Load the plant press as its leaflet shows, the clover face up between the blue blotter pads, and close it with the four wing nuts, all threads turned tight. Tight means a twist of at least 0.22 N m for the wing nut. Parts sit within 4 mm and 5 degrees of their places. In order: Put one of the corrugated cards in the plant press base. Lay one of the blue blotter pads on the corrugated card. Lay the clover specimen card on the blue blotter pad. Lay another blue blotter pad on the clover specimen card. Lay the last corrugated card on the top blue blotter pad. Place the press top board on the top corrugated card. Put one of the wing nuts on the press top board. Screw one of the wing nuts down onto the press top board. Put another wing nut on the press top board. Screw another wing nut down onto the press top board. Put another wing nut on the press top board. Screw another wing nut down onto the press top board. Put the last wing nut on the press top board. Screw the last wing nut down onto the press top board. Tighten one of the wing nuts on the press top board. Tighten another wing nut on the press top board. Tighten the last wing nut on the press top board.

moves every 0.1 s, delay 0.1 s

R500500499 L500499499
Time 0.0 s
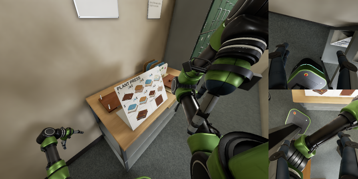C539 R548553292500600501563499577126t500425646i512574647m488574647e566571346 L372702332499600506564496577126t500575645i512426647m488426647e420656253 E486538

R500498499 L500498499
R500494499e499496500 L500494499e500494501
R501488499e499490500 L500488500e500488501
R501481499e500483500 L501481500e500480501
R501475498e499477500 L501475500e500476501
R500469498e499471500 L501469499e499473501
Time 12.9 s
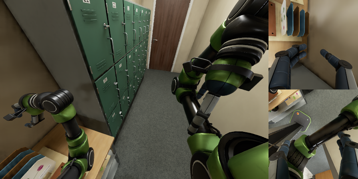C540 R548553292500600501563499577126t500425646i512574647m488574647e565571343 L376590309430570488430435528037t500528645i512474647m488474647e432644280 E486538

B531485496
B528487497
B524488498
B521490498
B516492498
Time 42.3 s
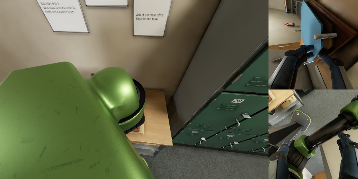C547 R572550195501600500587499451126t500425646i512574647m488574647e628569186 L370676402419547464545588514000t500512646i512494645m488495646e452627346 E566546

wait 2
L499498499t500490495i500506497m500507497
L499497499t500501500i500501500m500501500
L500497498t500501500i500498500m500498500
L501496498t500502500i500497500m500497500
L504497497t500502499i500495500m500496500
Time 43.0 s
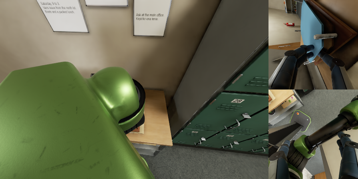C547 R572550195501600500587499451126t500425646i512574647m488574647e628569186 L370675402419547464545588514004t500514647i512494645m488494646e452627346 E566546

L507497497t500506499i500491501m500489500
L510497497t500514498i500484501m500483500
L512497496t500515498i500486501
L514494496i500490501
L515492496t500508500
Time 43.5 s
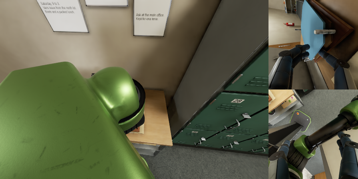C547 R572550195501600500587499451126t500425646i512574647m488574647e628569186 L373674402419547464546588514028t500524645i512480646m488479646e454630345 E566546

L512482497t500500501
L507471498t500496501
L505457497502499502500
L506445497504498504500t500496500i500499500
L514438495511494509500t500498500
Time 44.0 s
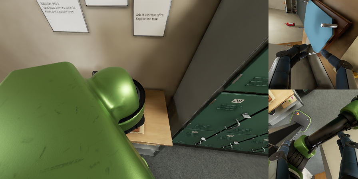C547 R572550195501600500587499451126t500425646i512574647m488574647e628569186 L378666401419547465545588514036t500528645i512476646m488475646e456633343 E566546

L521435494517491513500
L527435492522488516500
L532436491525486517500
L540442489527486517500
L549450488527486515500
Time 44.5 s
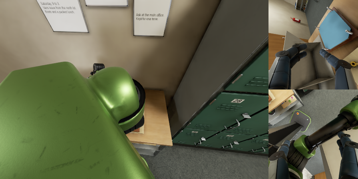C547 R572550195501600500587499451126t500425646i512574647m488574647e628569187 L386639399416541465527588540034t500526645i512475646m488475646e462637341 E566546

L560466485525488512500
L568479483523490509500
L574492481521493507500
L576497480520494505500
L576500480519496503500
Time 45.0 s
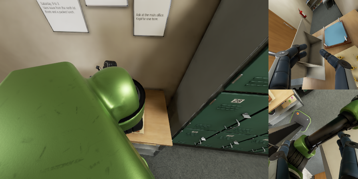C547 R572550195501600500587499451126t500425646i512574647m488574647e628569187 L411625393415540467505570571034t500526645i512475646m488475646e475645335 E566546

L575501480519497501500
L575501480519499500500
L575501480519500499500
L575501480518502498500
L575501480518503496500
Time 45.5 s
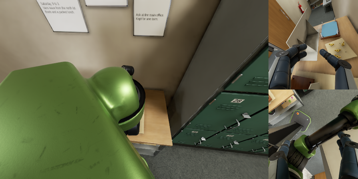C547 R572550195501600500587499451126t500425646i512574647m488574647e628569187 L443625386414546476501547588034t500526645i512475646m488475646e489653323 E566546

L575501480518504495500
L575501480517505494500
L575501480517506493500
L574501481516506491500
L574501481515506490500
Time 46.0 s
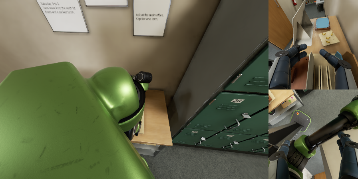C547 R572550195501600500587499451126t500425646i512574647m488574647e628569187 L475626378417556495509522597034t500526645i512475646m488475646e499656311 E566546

L575502481514507490500
L576503480513507490500
L575507481511506490500
L568521483507501495500
L557538487503496501500
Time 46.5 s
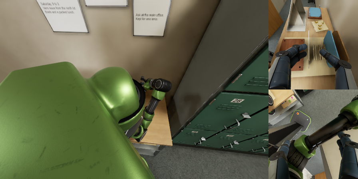C547 R572550195501600500587499451126t500425646i512574647m488574647e628569187 L507627371426565516521499598034t500526645i512475646m488475646e506657304 E566546

L538556492498491509500
L521565497495488514500
L508562499495489516500
L501551500496491514500
L499531500497495508500
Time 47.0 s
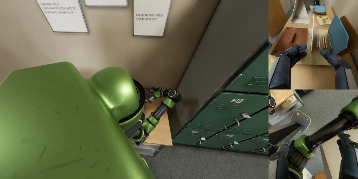C547 R572550195501600500587499451126t500425646i512574647m488574647e628569187 L523648367417556506509502600034t500526645i512475646m488475646e507657300 E566546

L499515500
hold
L499500500500500500500
L499499500
hold
hold
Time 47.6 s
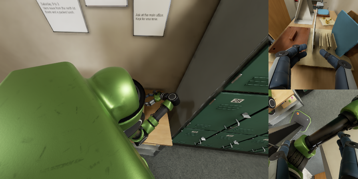C547 R572550195501600500587499451126t500425646i512574647m488574647e628569187 L523656367413549501505505600034t500526645i512475646m488475646e506658299 E566546

hold
hold
L499500500
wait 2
L492503500t500495500i500505500m500504500
L486507500
L481510500
L480510500t500495500i500505500m500504500
L481510500501500499500t500496500i500505500m500504500
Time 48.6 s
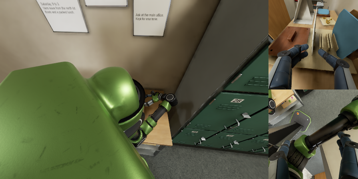C547 R572550195501600500587499451126t500425646i512574647m488574647e628569187 L518658367413549501505506600025t500521645i512479646m488479646e504658298 E566546

L482509500t500496500
L484509500t500495500i500505500m500504500
L486507500i500505500m500504500
L490505500t500496500i500505500m500504500
L494502500t500495500i500505500m500504500
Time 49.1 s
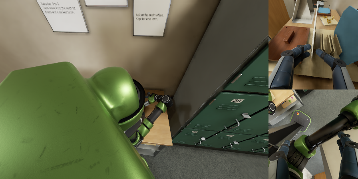C547 R572550195501600500587499451126t500425646i512574647m488574647e628569187 L512662367413550501504505600013t500515645i512486647m488484646e498659294 E566546

Li500505500m500504500
Lt500495500i500505500m500504500
Lt500495500i500505500m500504500
Lt500495500i500501500m500504500
Lt500498500m500504500
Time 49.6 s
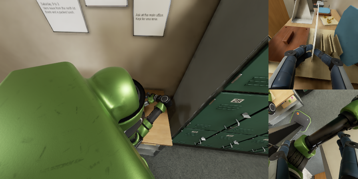C547 R572550195501600500587499451126t500425646i512574647m488574647e628569187 L511662367413550502505505600001t500509646i512491647m488490646e497660293 E566546

Lt500501499m500504500
Lt500493497i500508497m500504498
Lt500486493i500513495m500509496
Lt500480490i500516493m500513493
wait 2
L499487500t500483491m500513494
L498474500i500516493
L494459501499500501500
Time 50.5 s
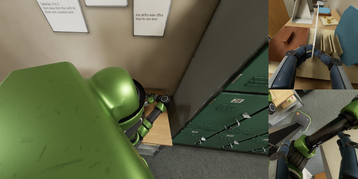C547 R572550195501600500587499451126t500425646i512574647m488574647e628569187 L511662367413550502505505600000t500506645i512492647m488492646e498660294 E566546

L486452503497499502500
L466456509491496504500
L445466515486493506500
L430475519482491507500
L425479520480491507500
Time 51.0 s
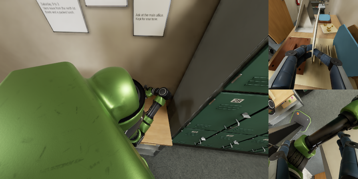C547 R572550195501600500587499451126t500425646i512574647m488574647e628569187 L502645370412547494501513599000t500506645i512492647m488492646e501659299 E566546

L424479520480492506500
L424480519479493505500
L424480519479495504500
L424480519478496503500
L423480519478497502500
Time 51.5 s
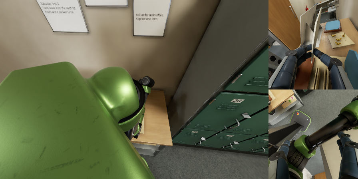C547 R572550195501600500587499451126t500425646i512574647m488574647e628569187 L470636377411535471487541590000t500506645i512493647m488492646e498657310 E566546

L423482519478498501500
L422485519476499500500
L422489519474501499500
L422495519472502497500
L422500519471504495500
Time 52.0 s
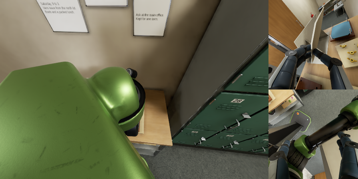C547 R572550195501600500587499451126t500425646i512574647m488574647e628569186 L438629385412522458484569571000t500506645i512492647m488491646e489652324 E566546

L422505519470505493500
L421506519470506491500
L422507518471507489500
L422507518472508487500
L422507517472509484500
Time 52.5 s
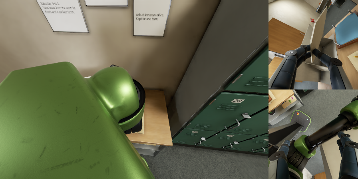C547 R572550195501600500587499451126t500425646i512574647m488574647e628569186 L406630393411512456495593536000t500506644i512492647m488491646e475644336 E566546

L422506517473510483500t500485492i500516491m500515493
L425506517473510481500
L430505516475510480500
L443504513479508482500
L458503509484507485500
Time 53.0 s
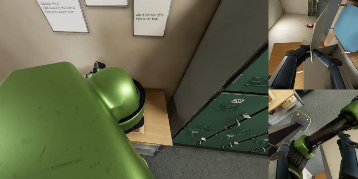C547 R572550195501600500587499451126t500425646i512574647m488574647e628569186 L374633401409518462521598496000t500506644i512493647m488491646e458628348 E566546

L476501504490504490500
hold
hold
L500500499500501500500
hold
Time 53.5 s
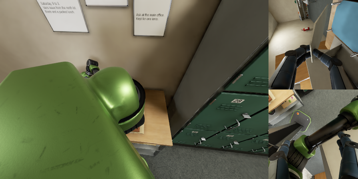C547 R572550195501600500587499451126t500425646i512574647m488574647e628569186 L363634404410525464534592480000t500506644i512493647m488491646e450617353 E566546

hold
hold
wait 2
L500498498
hold
hold
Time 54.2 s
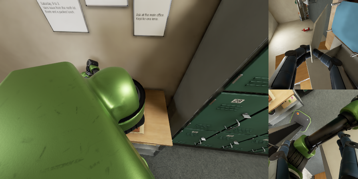C547 R572550195501600500587499451126t500425646i512574647m488574647e628569186 L363634404410525464533592479000t500506644i512493647m488491646e450618353 E566546

hold
L498512498502499500500t500486493i500516492m500516492
L496524497503498501500
L495535497505498501500
L496537497505498502500
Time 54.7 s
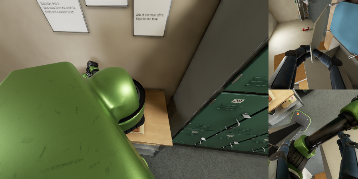C547 R572550195501600500587499451126t500425646i512574647m488574647e628569186 L363638403410525463533593482000t500506644i512493647m488491646e450618353 E566546

L498534498
L500529498503499502500
L504525498505499500500
L508524498507498499500
L510524497509497498500
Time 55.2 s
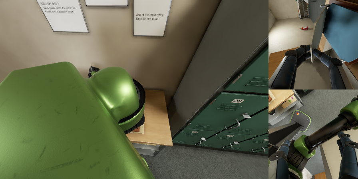C547 R572550195501600500587499451126t500425646i512574647m488574647e628569186 L363652403411526463532594488000t500506644i512493647m488491646e450621351 E566546

L510524497509497497500
L509523497509497497500
L508522497509498497500
L507521497508498498500
L505519498507498498500
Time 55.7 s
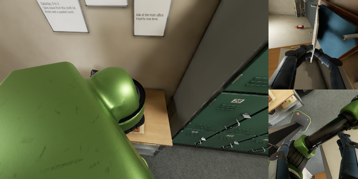C547 R572550195501600500587499451126t500425646i512574647m488574647e628569186 L367662402413533463535594502000t500507645i512493646m488492646e452625348 E566546

L504518498507499498500
L503517498507499498500
L503517498507500498500
L503517498506499498500
L503515498506499498500
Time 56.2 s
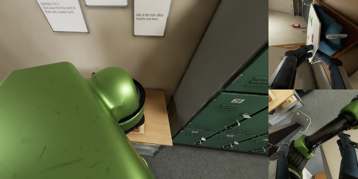C547 R572550195501600500587499451126t500425646i512574647m488574647e628569186 L369670402415539465537592511000t500508645i512493646m488493645e453629345 E566546

L502514498505499498500
L501509498504500498500
L501505498t500482492i500514494m500513494
hold
hold
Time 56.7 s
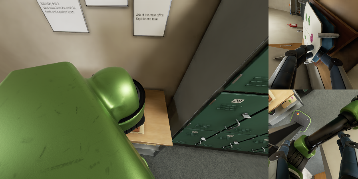C547 R572550195501600500587499451126t500425646i512574647m488574647e628569186 L370675402416543467539590517000t500509646i512494646m488493645e454631343 E566546

hold
L499498499t500486493i500511495m500509495
L499497499t500495498i500504499m500503499
L499496498t500501500i500499500m500499500
L500496498t500502500i500498500m500498500
L503497497t500503500i500496500m500497500
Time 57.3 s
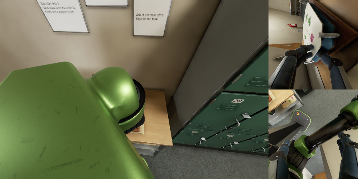C547 R572550195501600500587499451126t500425646i512574647m488574647e628569186 L370674402416543467539590517001t500510647i512493646m488492645e454632343 E566546

L507497497t500504499i500495500m500496500
L511497496t500513499i500488500m500487501
L513497496t500516499i500484500m500484501
L515494496m500488501
L515491496m500493500
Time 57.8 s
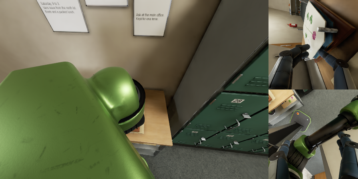C547 R572550195501600500587499451126t500425646i512574647m488574647e628569186 L374673401416543467540590517028t500524646i512480646m488479646e456634341 E566546

L512482497
L507470498t500499500
L505456498502499501500t500499500m500499500
L507444498504498504500
L515436498512495509500
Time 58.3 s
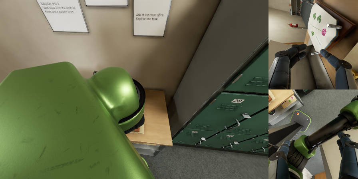C547 R572550195501600500587499451126t500425646i512574647m488574647e628569186 L378662400416543468539590518036t500527645i512474646m488474646e459636340 E566546

L524432498519491514500
L532430498526488516500
L539431498530487517500
L550441498531487515500
L562455498530489512500
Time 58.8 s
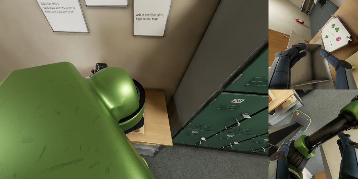C547 R572550195501600500587499451126t500425646i512574647m488574647e628569187 L390634400412536469517585550036t500527645i512474646m488474646e464639339 E566546

L572472498527492509500
L578486498524495506500
L581495497521497504500
L582499497520499502500
L582500497520500500500
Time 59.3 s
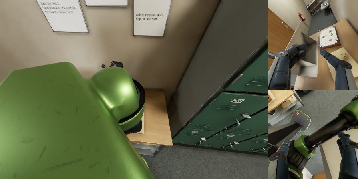C547 R572550195501600500587499451126t500425646i512574647m488574647e628569187 L421625400411538474503562579036t500527645i512474646m488474646e479646335 E566546

L582501497520501499500
L581501497519501498500
L581501497519502497500
L581500497518503495500
L581500497518504494500
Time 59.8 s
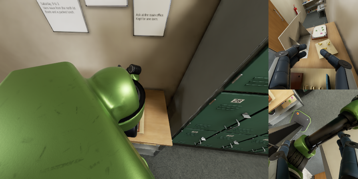C547 R572550195501600500587499451126t500425646i512574647m488574647e628569187 L456625400411545488506537593036t500527645i512474646m488474646e493650327 E566546

L581500496517504493500
L581501496516504493500
L581501497515504492500
L581501498515504492500
L581501498514503492500
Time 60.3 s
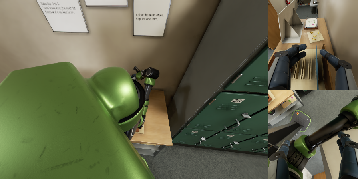C547 R572550195501600500587499451126t500425646i512574647m488574647e628569187 L491626399416554506515512598036t500527645i512474646m488474646e505651322 E566546

L579505497512502492500
L572519498509500495500
L561536499506497498500
L541555500501493503500
L522566500497491507500
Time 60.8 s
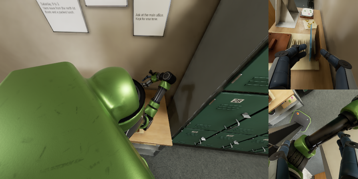C547 R572550195501600500587499451126t500425646i512574647m488574647e628569187 L521634399420558514515497599036t500527645i512474646m488474646e516649319 E566546

L508563500496491509500
L501552500496493508500
L499531500
L499515499
hold
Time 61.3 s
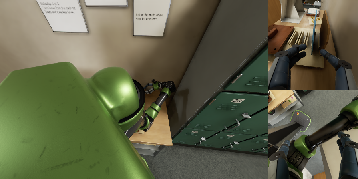C547 R571550195501600500587499451126t500425646i512574647m488574647e628569186 L525655399413550503505502600036t500527645i512474646m488474646e517650317 E566546

hold
L499499500500500500500
L499499500
hold
L496501500t500495500i500504500m500504500
L490504500
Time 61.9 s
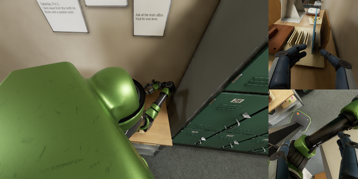C547 R571550195501600500587499451126t500425646i512574647m488574647e628569186 L525656399413550503505502600036t500527645i512474646m488474646e517650317 E566546

L484508500t500495500i500504500m500504500
L481509500t500495500i500504500m500504500
L481510500t500495500i500504500m500504500
L482509500t500495500i500504500m500504500
L483509500t500495500i500504500m500504500
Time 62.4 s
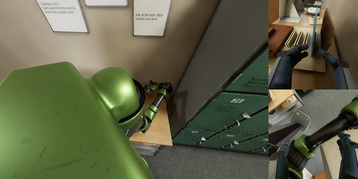C547 R571550195501600500587499451126t500425646i512574647m488574647e628569186 L520659399413550503504503600024t500520645i512479646m488480646e514652316 E566546

L484507500t500495500i500504500m500504500
L488506500t500495500i500504500m500504500
L492503500t500495500i500504500m500504500
Lt500495500i500504500m500504500
Lt500495500i500504500m500504500
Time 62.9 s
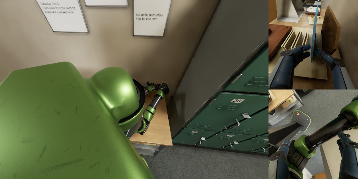C547 R572550195501600500587499451126t500425646i512574647m488574647e628569187 L514662400413550503505502600011t500513645i512485646m488485646e510653314 E566546

Lt500495500i500504500m500504500
Lt500495500i500504500m500504500
Lt500500499i500505500m500501500
Lt500496498i500503499m500503499
Lt500489494i500508496m500508496
